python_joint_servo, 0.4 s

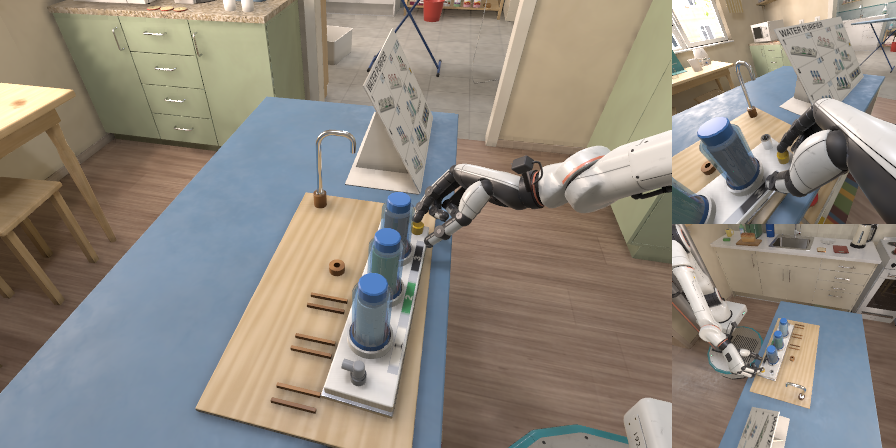R joints 49 7 130 104 28 -81, 546 -328 75, 61 30 -73, 46 -89 3, 29, tips 21 26 180, 26 90 179, 8 64 135, -14 57 94, -31 56 84. Torso joints 367. Base. Camera 543 294 606, 22 -72 -66, -96 -28 -2
arm.servo_j([0.857, 0.122, 2.275, 1.816, 0.494, -1.420])
arm.gripper.move(0.029)
arm.move_thumb(0.021, 0.026, 0.180)
arm.move_index(0.026, 0.090, 0.179)
arm.move_middle(0.008, 0.064, 0.135)
arm.move_ring(-0.014, 0.057, 0.094)
arm.move_little(-0.031, 0.056, 0.084)
torso.move(0.367)
base.move(0.000, 0.000, 0.000)

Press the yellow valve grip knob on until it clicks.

arm.servo_j([0.850, 0.142, 2.270, 1.811, 0.480, -1.410])
arm.gripper.move(0.136)
arm.move_thumb(0.022, -0.015, 0.176)
arm.move_index(0.034, 0.149, 0.177)
arm.move_middle(0.009, 0.149, 0.177)
arm.move_ring(-0.014, 0.057, 0.093)
arm.move_little(-0.030, 0.056, 0.084)
